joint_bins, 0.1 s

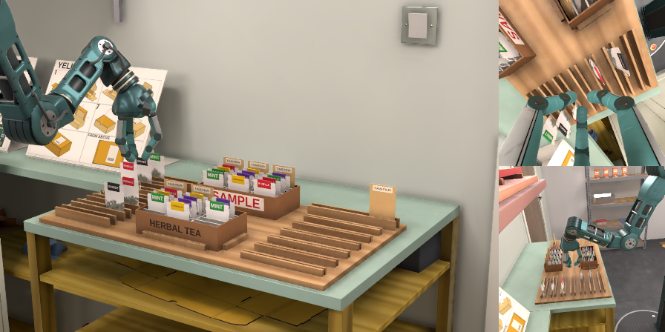R joints -10 19 102 -39 -101 -126, 496 2 135, 0 -2 -100, -52 85 -2, 20, tips 0 -18 152, 16 9 152, -15 9 152. Torso joints 718. Base. Camera -853 -1279 614, 78 56 -27, 58 -82 -1

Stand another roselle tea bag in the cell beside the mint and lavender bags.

121 138 112 127 128 137 34 128 128 128 128 128 128 128 128 128 128 128 128 128
